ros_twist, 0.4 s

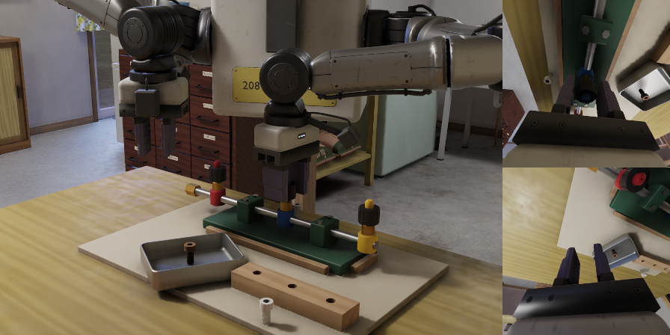R 435 -129 155, 0 0 -100, -12 99 0, 26. L 414 71 97, 0 0 -100, 88 -47 0, 37. Base. Camera 1335 248 417, -93 -23 -29, -24 97 0

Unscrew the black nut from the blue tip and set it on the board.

right_twist: {linear: {x: 0.000, y: 0.000, z: 0.000}, angular: {x: 0.00, y: 0.00, z: 0.00}}
right_gripper: {position: 0.026}
left_twist: {linear: {x: 0.000, y: 0.000, z: 0.000}, angular: {x: 0.00, y: 0.00, z: -1.95}}
left_gripper: {position: 0.037}
cmd_vel: {linear: {x: 0.000, y: 0.000}, angular: {z: 0.000}}
